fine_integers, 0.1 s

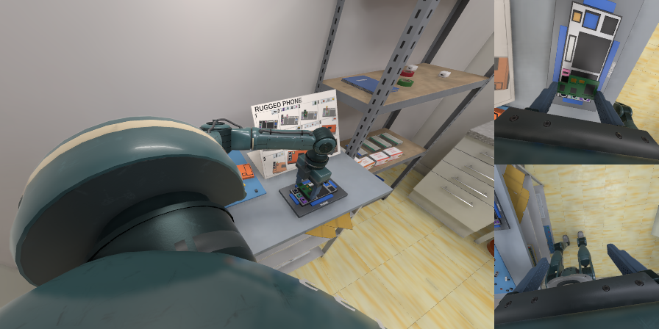R 328 -130 370, 0 0 -100, 0 -100 0, 110. L 474 312 57, -1 0 -100, -11 -99 0, 69. Base. Head 58 43. Camera 74 70 562, 39 62 -68, 85 -53 0
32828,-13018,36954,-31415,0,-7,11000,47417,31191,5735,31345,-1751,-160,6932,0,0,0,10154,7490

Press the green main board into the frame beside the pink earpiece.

32790,-13000,36962,-31412,2,-1,11000,47739,31044,5098,31293,-1849,-34,5957,-8,5,3,10149,7488
